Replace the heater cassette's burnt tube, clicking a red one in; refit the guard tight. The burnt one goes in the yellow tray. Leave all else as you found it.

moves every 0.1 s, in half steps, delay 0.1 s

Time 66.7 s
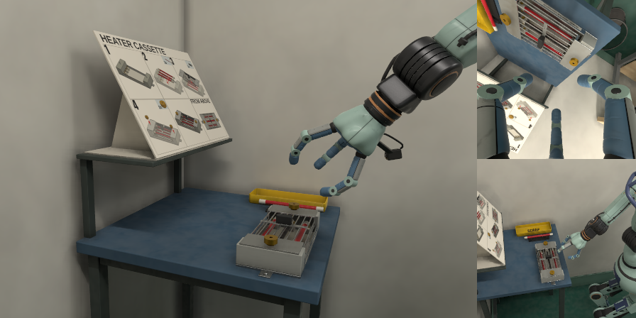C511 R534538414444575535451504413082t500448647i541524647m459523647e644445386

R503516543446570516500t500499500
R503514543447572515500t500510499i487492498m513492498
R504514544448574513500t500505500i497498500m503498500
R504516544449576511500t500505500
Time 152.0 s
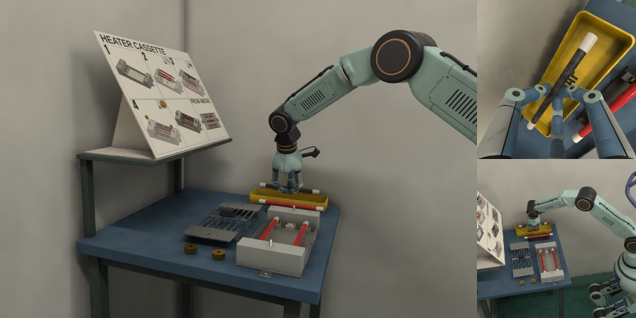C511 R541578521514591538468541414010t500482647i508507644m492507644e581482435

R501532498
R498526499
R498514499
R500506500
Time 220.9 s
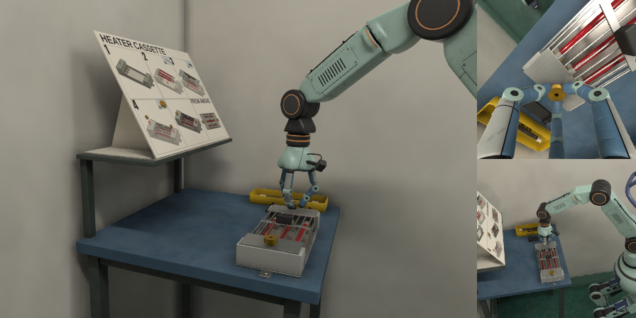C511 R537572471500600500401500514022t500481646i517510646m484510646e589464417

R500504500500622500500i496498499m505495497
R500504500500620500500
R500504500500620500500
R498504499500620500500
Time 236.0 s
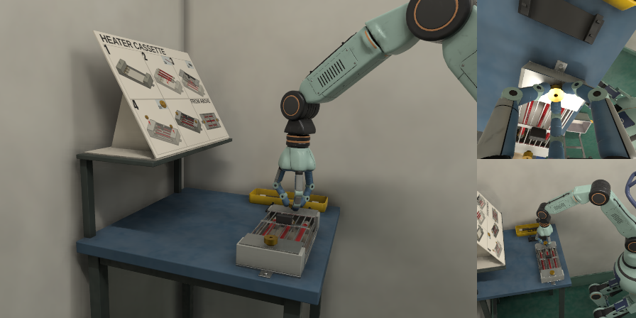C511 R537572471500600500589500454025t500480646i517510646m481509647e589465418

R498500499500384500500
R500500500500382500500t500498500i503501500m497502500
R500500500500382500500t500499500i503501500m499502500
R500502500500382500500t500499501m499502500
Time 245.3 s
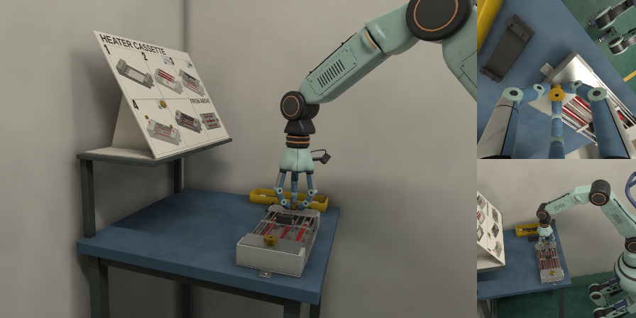C511 R537573471500600500476500403022t500481646i517509646m484510645e589465418

R500498500500618500500i482492490
R500498500500618500500
R500498500500618500500
R500498500500616500500
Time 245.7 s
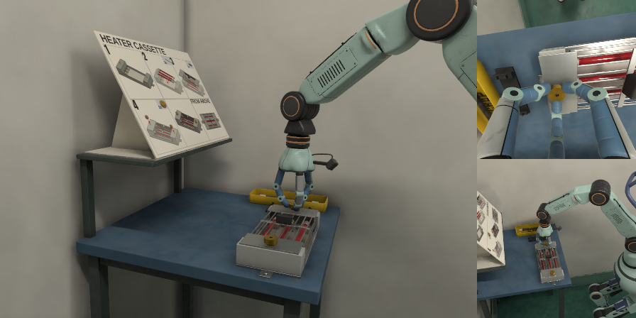C511 R537573471500600500410500457021t500481646i517508646m484510645e589465418

R500498500500618500500
R499498502500618500500
R499498502500618500500
R499498502500618500500
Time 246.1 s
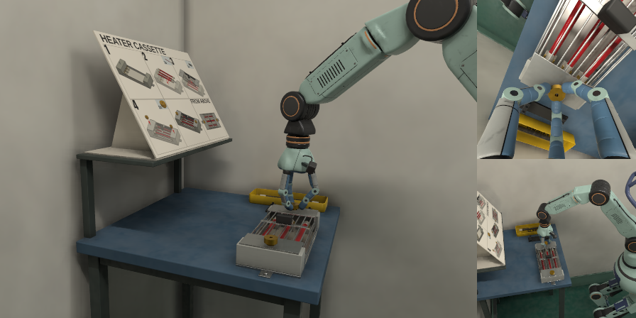C511 R537573471500600500409500541021t500481646i517508646m484509645e589465418

R499498502500616500500
R500498500500616500500
R500498500502616501500
R499498502502618501500
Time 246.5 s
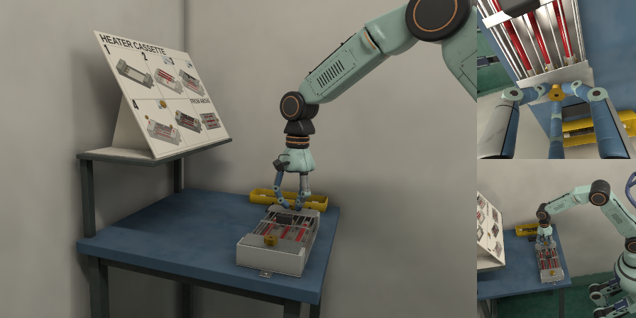C511 R537573471500600499473501596021t500481646i516508645m484509645e588465418

R501498503500618500500i481494491m514489492
R502498501500618500500t500508496i486499494m508491495
R500498500500618500500i486501495m507490495
R500498500500616500500t500510495i483502494m508487494
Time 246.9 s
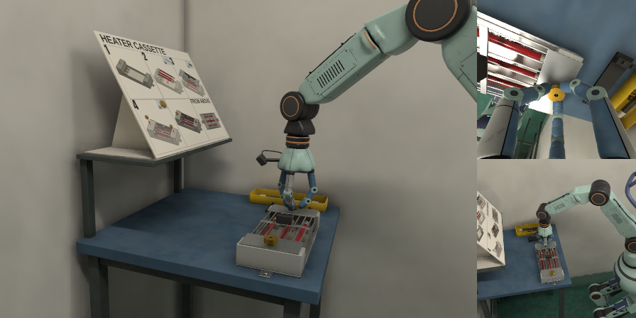C511 R536573471500600500558500582021t500481646i517504645m486512645e589465418

R503498499501616498500t500511495i480503493m509483493
R503498499501612498500t500512494i478503491m510480491
R503498499500570500500i477505491m508478491
R499498497500526500500i481502491m506476491
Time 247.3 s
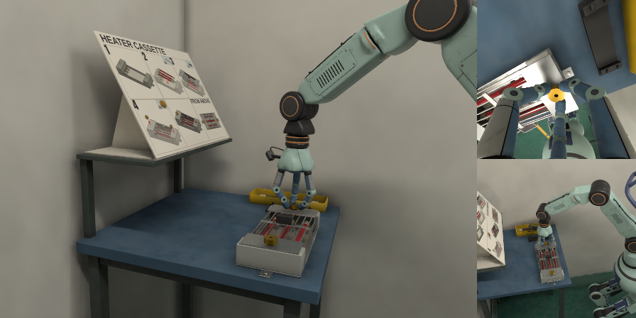C511 R537573471500600500599500511020t500481645i515505645m488516645e589465418

R499498494t501513494i483503493m505475491
hold
Rt501510495i489499495m507482493
R499496494t500504498i496501498m502495498
Rt500499500i501501500m499501500
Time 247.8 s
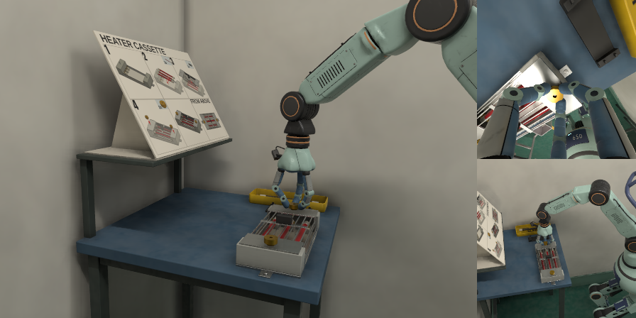C511 R537573472500600500600500500020t500481645i514505645m489516645e589465418

Rt500497500i502502500m497501500
R499494497t500499500i499501500m498499500
R499480497t500498500i500501499m497500500
R499464497t500494500i505504500m493501500
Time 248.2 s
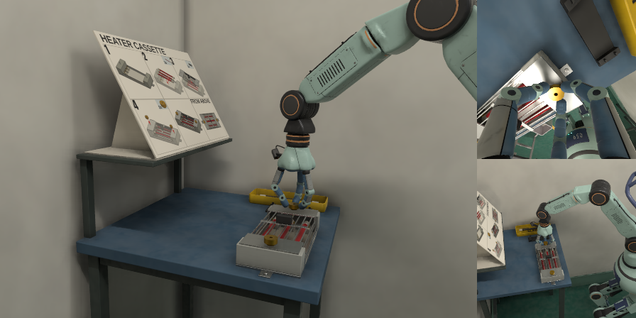C511 R537572471500600500600500500025t500479646i518507645m487517645e589465417

R504442493501494503500t500488501i512509501m486503501
R512426489504484505500t500494500i508507501m491499501
R526428476510466509500t500487500i513510501m485503501
R537440467517450511500t500495501i506505501m493500501
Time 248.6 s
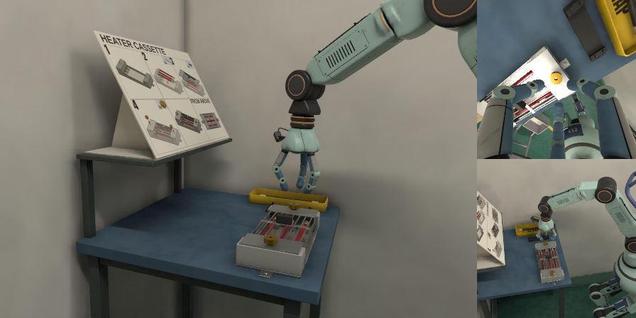C511 R538558469497600503600503509044t500470646i526514646m476518646e594460413

R543458461521444512500t500487501i512508501m487505501
R543472461522442510500t500495500i505503500m494502500
R541478460523442508500t500488500i511506500m489506500
R541480460526442508500t500496500i504502500m496502500
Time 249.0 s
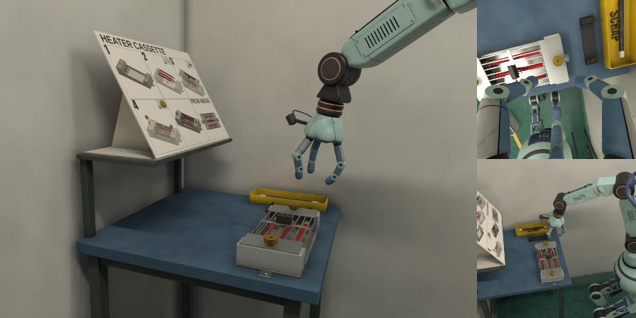C511 R547550462485598515587506549067t500458647i536520647m465521647e608450398

R541480460529444507500t500489500i510506500m489506500
R543480461529446503500t500496500i504503500m495502500
R539480464529450500500t500489500i510506500m490505500
R534484467526456501500t500495500i505503500m496502500
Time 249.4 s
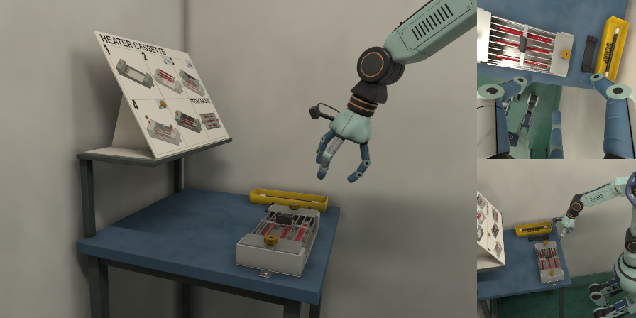C511 R556545454472592527559495580086t500449647i544525647m456526647e623445383

R527488475522466500500t500492500i507504500m493504500
R517492485514478500500
R507496493507490500500
hold
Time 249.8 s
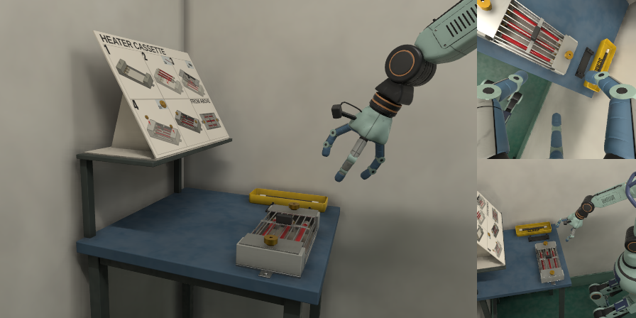C511 R560542449465588533541483590102t500441647i551529647m449529647e633445372

hold
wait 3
R500502500
hold
hold
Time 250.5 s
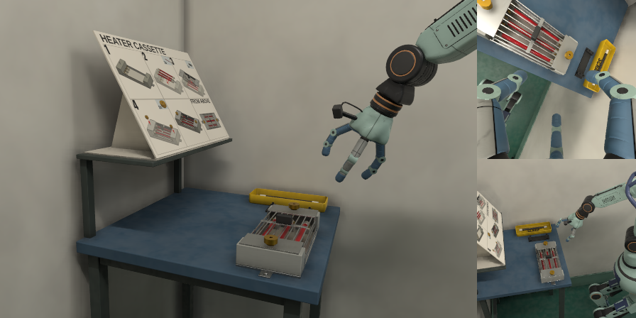C511 R560543449465588533540483590103t500440647i551530647m448530647e633445372

hold
hold
hold
hold
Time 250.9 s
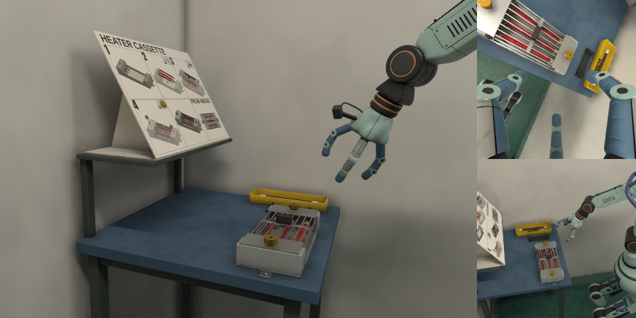C511 R560543449465588533540483590103t500440647i551530647m448530647e633445372

hold
hold
hold
hold
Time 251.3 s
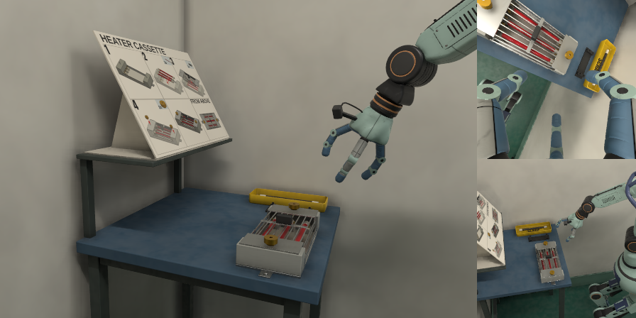C511 R560543449465588533540483590103t500440647i551530647m448530647e633445372

done
